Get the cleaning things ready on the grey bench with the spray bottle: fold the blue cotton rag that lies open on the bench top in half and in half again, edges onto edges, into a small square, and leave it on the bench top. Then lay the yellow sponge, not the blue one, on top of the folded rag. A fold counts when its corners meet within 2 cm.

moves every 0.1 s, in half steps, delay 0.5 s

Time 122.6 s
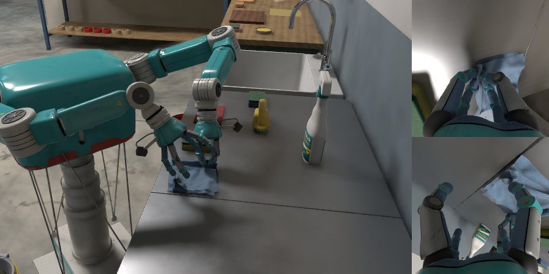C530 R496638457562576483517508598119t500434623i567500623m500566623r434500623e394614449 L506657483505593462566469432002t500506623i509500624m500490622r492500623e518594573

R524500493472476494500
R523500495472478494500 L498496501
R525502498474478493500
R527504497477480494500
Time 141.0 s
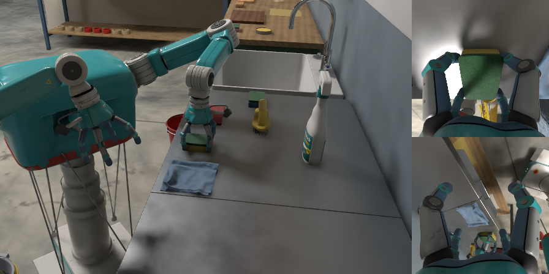C530 R446626450535593492490512599120t500434623i566500623m500567623r434500623e363602432 L498657515500600500560500420088t500552623i551500623m500450623r449500623e518591583

Lt500496500i499500500
Lt500499500i497500500m500503500r503500500
Lt500497500i493500500m500506500r506500500
hold
L499486498
L498468497t500496500m500506500r506500500
L497450492e489478495
L495438489i495500500
L495436489i494500500r506500500
L496442491t500496499m500506499
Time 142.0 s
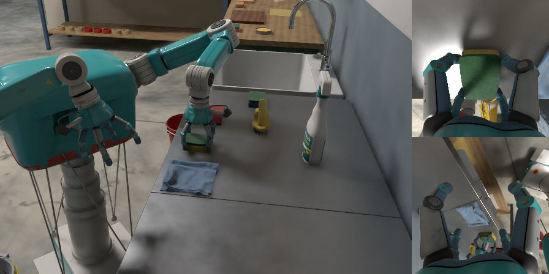C530 R446626450535593492490512599120t500434623i566500623m500567623r434500623e363602432 L498657515500600500560500420083t500549624i547500623m500452623r452500623e518591583

L497458492
L498480497r506500499
Lt500496500i494500500m500506500
Lr506500499
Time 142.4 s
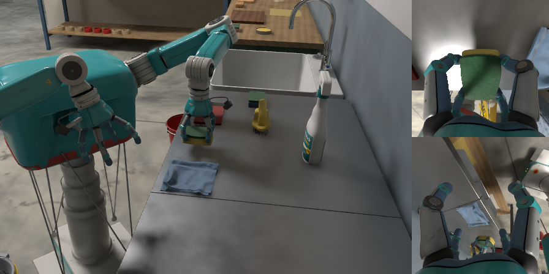C530 R446625450535593492490512599120t500434623i566500623m500567623r434500623e363602432 L498648513500600500560500420081t500548624i546500623m500453623r453500623e516587583

Lt500496500
L498496489t500496500r506500500
L495494467i494500500
L492494441t500496500i494500499m500506499
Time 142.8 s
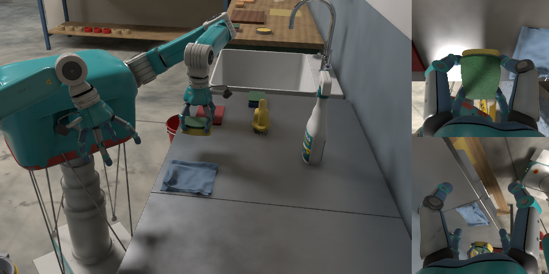C530 R446626450535593492490512599120t500434623i566500623m500567623r434500623e363602432 L498639511500600500560500420078t500547623i545500623m500455623r454500623e515585581

L490496423
L488498412t500497500i496500500m500504500r504500500
L487500408i497500500
L485508409t500498500m500503500r503500500e468508411
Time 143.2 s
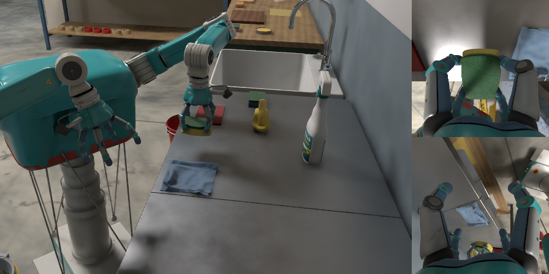C530 R446625451535593492490512599120t500434623i566500623m500567623r434500623e363602432 L498639510500600500560500420077t500546623i544500623m500455623r456500623e515585580

L485520412m500503500e466514417
L486532425t500497500m500505500r504500500e470522426
L487542441t500495499i494500499m500507499r506500499
L486544461i493500499r507500499
